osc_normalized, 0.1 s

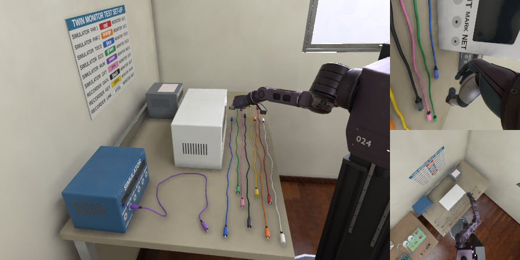R -132 -716 68, -39 -65 -66, 85 -52 0, 12, tips 14 22 91, 14 57 91, 5 36 62, -8 34 55, -18 33 50. Base. Camera 782 173 666, -51 -71 -49, -80 60 -4

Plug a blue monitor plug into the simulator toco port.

[0.015, -0.023, -0.045, -0.007, -0.001, 0.028, 0.70, 0.000, 0.000, 0.000, 0.000, 0.000, 0.000, 0.000, 0.000, 0.000, 0.000, 0.000, 0.000, 0.000, 0.000, 0.000, 0.000, 0.000, 0.000]
